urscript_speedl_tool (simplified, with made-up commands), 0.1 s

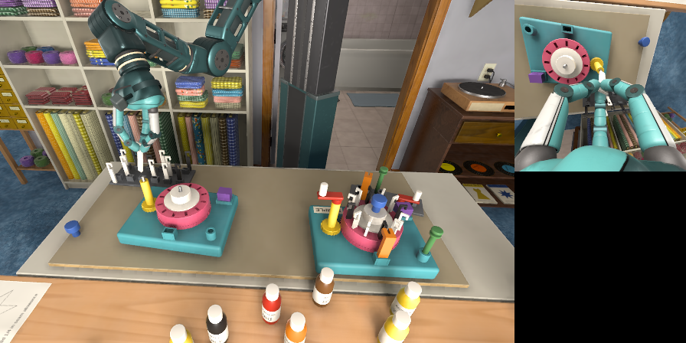R -258 321 534, -16 98 -13, -85 -7 53, 1, tips 0 -9 151, 8 5 152, -8 4 152. Base. Camera 559, 0 59 80, 100 0 0

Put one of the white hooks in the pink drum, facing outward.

speedl(in_tool([-0.109, -0.045, 0.046, 0.15, -0.61, 0.38]), a=5)
rq_move(255)
set_thumb([0.000, 0.000, 0.000])
set_index([0.000, 0.000, 0.000])
set_middle([0.000, 0.000, 0.000])
set_base([0.000, 0.000, 0.00])
